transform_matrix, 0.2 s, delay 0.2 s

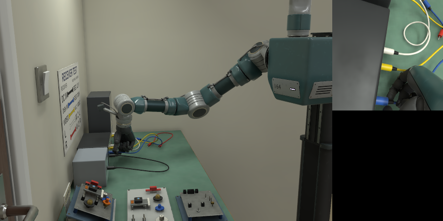R 623 -357 33, 37 26 -89, -50 -75 -43, 1, tips 16 36 106, 18 60 108, 7 44 70, -10 41 63, -21 40 57. Base. Camera 874 921 495, -34 -92 -21, -94 35 -1
matrix: 0.780 -0.502 0.374 0.623 -0.608 -0.750 0.262 -0.357 0.149 -0.432 -0.890 0.033; gripper: 0.001; thumb: 0.016 0.036 0.106; index: 0.018 0.060 0.108; middle: 0.007 0.044 0.070; ring: -0.010 0.041 0.063; little: -0.021 0.040 0.057
base: 0.000 0.000 0.000

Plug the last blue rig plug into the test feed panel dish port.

matrix: 0.774 -0.510 0.375 0.611 -0.613 -0.752 0.243 -0.371 0.158 -0.418 -0.895 0.054; gripper: 0.007; thumb: 0.018 0.031 0.106; index: 0.018 0.063 0.108; middle: 0.006 0.043 0.074; ring: -0.010 0.041 0.066; little: -0.021 0.039 0.060
